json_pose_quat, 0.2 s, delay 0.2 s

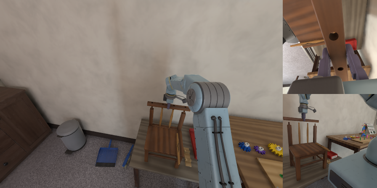R 641 136 973, -1 1 -100, 100 -1 -1, 27. Camera 27 202 1488, 81 17 -57, 20 -98 0
{"arm": {"position": [0.641, 0.136, 0.973], "rotation": [0.004, -0.709, -0.705, 0.000], "gripper": 0.027}}

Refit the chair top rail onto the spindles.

{"arm": {"position": [0.641, 0.136, 0.970], "rotation": [0.003, -0.709, -0.705, -0.001], "gripper": 0.000}}
